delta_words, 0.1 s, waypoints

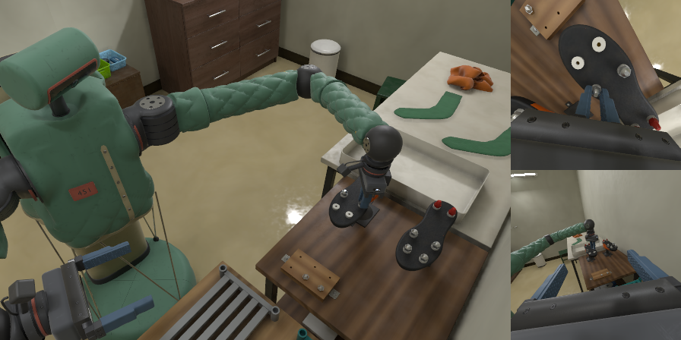R -192 521 295, 85 7 52, 52 -9 -85, 110. L 307 757 659, 0 100 0, 6 0 100, 16. Camera 928, 0 70 72, 100 -1 0

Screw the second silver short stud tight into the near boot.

R left 1 tipaway 0 L left 1 up 1 cw 2 close 9
